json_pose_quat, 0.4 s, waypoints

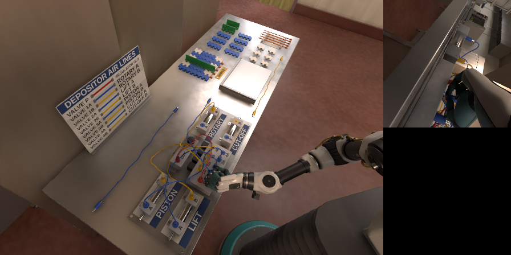R 338 -400 904, 44 -85 -28, 89 46 1, 0, tips 10 37 105, 18 57 108, 7 45 62, -10 43 56, -22 42 51. Base. Camera 546 -93 1688, -20 -55 -81, -96 26 7
{"arm": {"position": [0.338, -0.400, 0.904], "rotation": [0.514, 0.419, 0.682, -0.309], "gripper": 0.000, "thumb": [0.010, 0.037, 0.105], "index": [0.018, 0.057, 0.108], "middle": [0.007, 0.045, 0.062], "ring": [-0.010, 0.043, 0.056], "little": [-0.022, 0.042, 0.051]}, "base": [0.000, 0.000, 0.000]}

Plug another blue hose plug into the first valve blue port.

{"arm": {"position": [0.348, -0.404, 0.957], "rotation": [0.494, 0.465, 0.678, -0.285], "thumb": [0.017, 0.048, 0.098], "index": [0.021, 0.044, 0.100], "ring": [-0.010, 0.044, 0.055], "little": [-0.022, 0.042, 0.050]}}
